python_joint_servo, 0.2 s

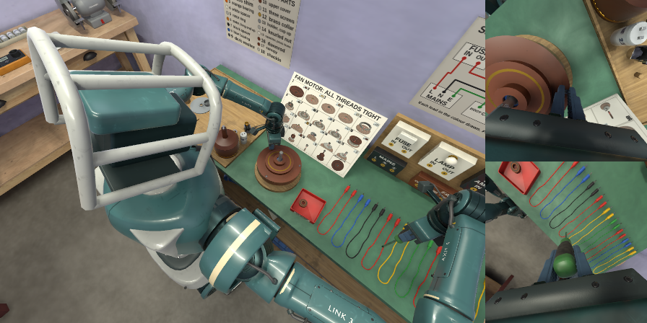R joints 115 83 -109 92 -87 96 -54, 401 -508 272, 0 0 -100, 89 -46 0, 29. L joints 86 13 -108 77 -90 71 -159, 493 34 90, 0 0 -100, 69 72 0, 8. Torso joints 453. Base. Camera -10 -288 928, 36 37 -85, 67 -74 -3
right.servo_j([2.006, 1.449, -1.894, 1.609, -1.513, 1.681, -0.942])
right.gripper.move(0.029)
left.servo_j([1.494, 0.230, -1.887, 1.351, -1.573, 1.232, -2.775])
left.gripper.move(0.008)
torso.move(0.453)
base.move(0.000, 0.000, 0.000)

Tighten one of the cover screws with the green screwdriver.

right.gripper.move(0.000)
left.gripper.move(0.023)
